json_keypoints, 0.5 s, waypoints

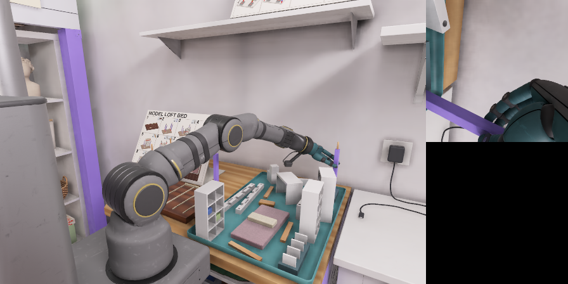R 709 -278 118, 0 -87 -50, 100 0 0, 12, tips 13 27 105, 20 52 106, 6 51 105. Base. Camera -252 -389 438, 81 53 -26, 54 -84 -2
{"arm": {"points": [708.7, -174.2, 177.5, 693.2, -278.3, 117.6, 725.1, -278.2, 117.7], "thumb": [12.9, 27.0, 104.6], "index": [19.7, 51.9, 105.6], "middle": [5.8, 51.2, 105.3]}, "base": [0.0, 0.0, 0.000]}

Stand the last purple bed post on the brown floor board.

{"arm": {"points": [677.7, -142.2, 254.6, 663.3, -246.2, 194.7, 692.8, -246.2, 194.8], "thumb": [13.3, 29.1, 104.1], "index": [19.6, 51.3, 105.4], "middle": [5.8, 49.9, 104.9]}}
